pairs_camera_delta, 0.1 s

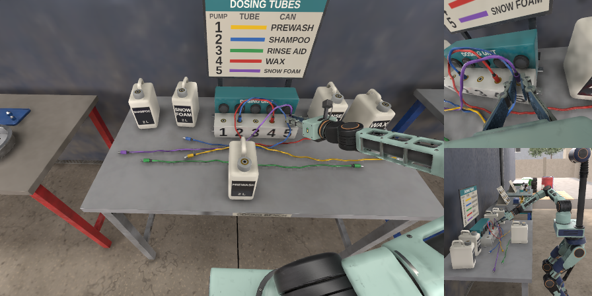R 294 -119 862, -30 -30 91, 94 -26 22, 14. Base. Camera 1450, 0 -66 -75

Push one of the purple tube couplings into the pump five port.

position x=+0 y=+11 z=+11 rotation rx=-0.5 ry=+0.0 rz=+0.0 grip=-14
